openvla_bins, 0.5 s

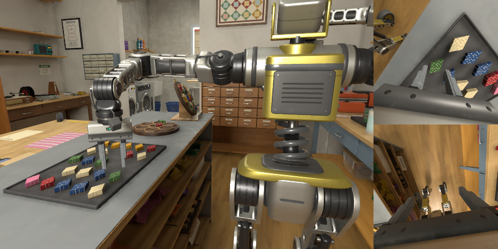R 515 -237 1018, 1 97 24, 96 6 -28, 110. L -205 109 657, 1 97 24, -98 7 -21, 41. Base. Camera 313, -1 -97 -24

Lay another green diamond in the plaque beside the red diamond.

128 128 128 128 128 128 255 128 146 132 128 125 127 95 128 128 128
